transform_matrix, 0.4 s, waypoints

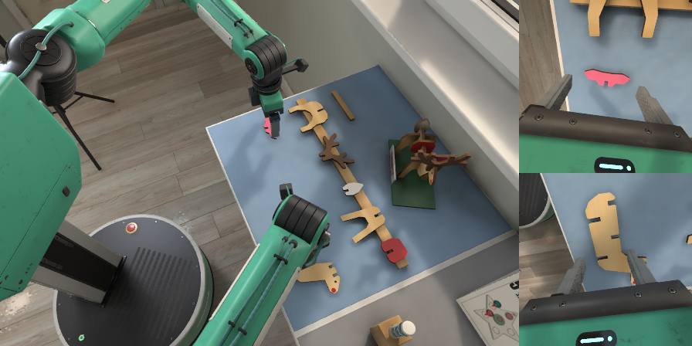R 597 100 52, 0 0 -100, 79 61 0, 64. L 449 449 47, 1 0 -100, 50 -86 0, 98. Base. Camera 612 -102 798, -17 45 -88, 96 26 -6
right matrix: -0.613 0.790 0.005 0.597 0.790 0.613 -0.001 0.100 -0.004 0.003 -1.000 0.052; gripper: 0.064
left matrix: 0.864 0.503 0.009 0.449 0.503 -0.864 0.001 0.449 0.008 0.004 -1.000 0.047; gripper: 0.098
base: 0.000 0.000 0.000

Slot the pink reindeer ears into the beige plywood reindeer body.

right matrix: -0.606 0.796 -0.006 0.599 0.796 0.606 0.001 0.103 0.004 -0.004 -1.000 0.014
left matrix: 0.860 0.510 0.008 0.455 0.510 -0.860 -0.001 0.449 0.007 0.005 -1.000 0.013
